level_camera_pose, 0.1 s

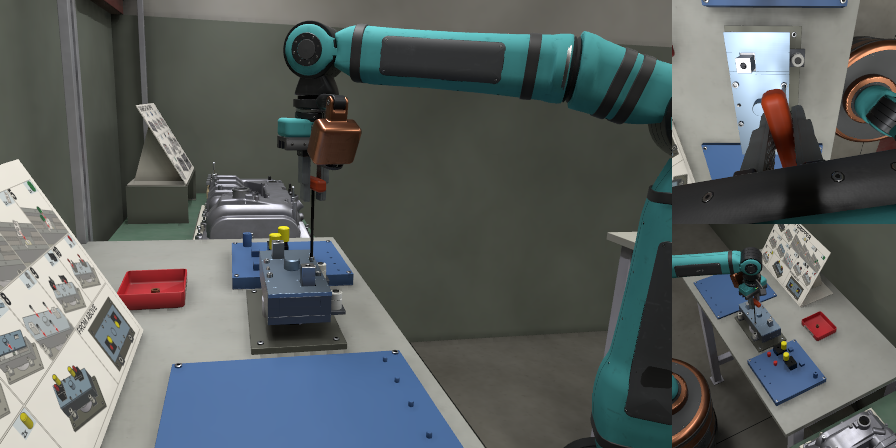R -33 156 868, 0 100 0, 91 0 41, 17. Camera 1241, 1 23 97, 100 -3 0
R492539467500600500591500541017

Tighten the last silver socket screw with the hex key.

R492539467500600500599500512000
